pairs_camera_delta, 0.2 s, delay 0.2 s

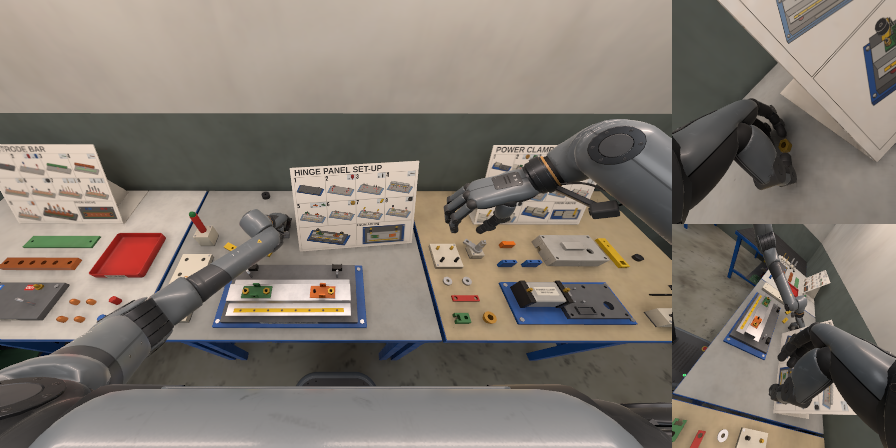R 285 5 483, -1 62 79, -98 -15 11, 38, tips 17 20 123, 26 74 125, 6 74 124, -15 73 121. L -204 40 877, 0 62 79, -16 78 -61, 13, tips 17 -26 107, 26 -67 109, 6 -44 75, -13 -40 67. Base. Head 0 52. Camera 715, 0 -62 -79

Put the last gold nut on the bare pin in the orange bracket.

R: position x=+0 y=+0 z=+0 grip=-1 thumb thumb_x=+0 thumb_y=+0 thumb_z=+0 index index_x=+0 index_y=+1 index_z=+0 middle middle_x=+0 middle_y=+0 middle_z=+0 ring ring_x=+0 ring_y=+0 ring_z=+0 | L: position x=-1 y=+2 z=+1 rotation rx=-0.1 ry=+0.0 rz=+0.2 grip=-6 thumb thumb_x=+0 thumb_y=-4 thumb_z=+0 index index_x=+0 index_y=+5 index_z=+0 middle middle_x=+0 middle_y=+0 middle_z=+0 ring ring_x=+0 ring_y=+0 ring_z=+0 | base forward=+0 left=+0 turn_left=+0.0
